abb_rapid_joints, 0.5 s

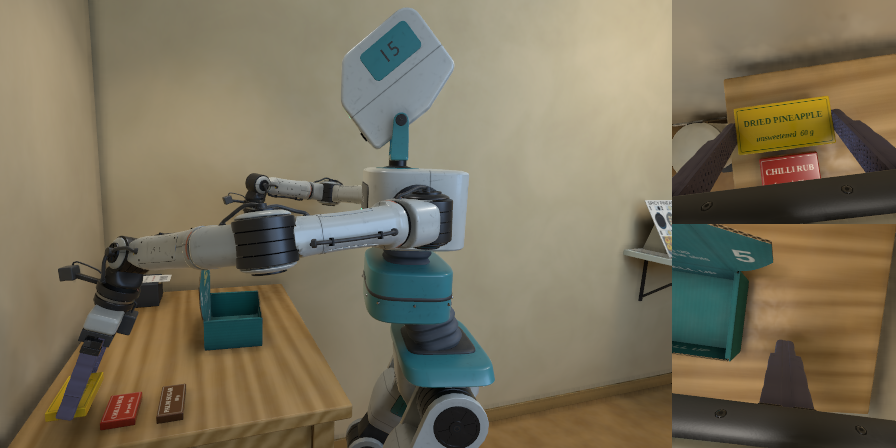R joints 84 56 -78 103 -97 89 -148, 504 -275 141, 17 4 -98, 25 -97 0, 0. L joints 88 37 -101 69 74 -65 56, 661 304 58, 36 11 -93, 31 -95 0, 119. Torso joints 346. Base. Camera 211 947 468, 0 -99 -16, -100 -1 2
T_ROB_R: MoveAbsJ [84.2,55.8,-77.9,102.6,-97.2,89.3,-148.3], vmax, fine, tool0;
T_ROB_R: g_MoveTo 0.0;
T_ROB_L: MoveAbsJ [88.1,37.2,-100.8,69.2,74.5,-64.8,55.9], vmax, fine, tool0;
T_ROB_L: g_MoveTo 118.6;
Set_torso [345.9];
Set_base [0.0,0.0,0.0];

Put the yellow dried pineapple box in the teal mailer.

T_ROB_R: MoveAbsJ [83.8,55.8,-77.4,102.6,-97.4,89.4,-148.4], vmax, fine, tool0;
T_ROB_L: MoveAbsJ [93.0,47.0,-101.6,101.1,68.7,-74.2,75.9], vmax, fine, tool0;
T_ROB_L: g_MoveTo 117.6;
Set_torso [346.8];
Set_base [0.0,0.1,0.0];
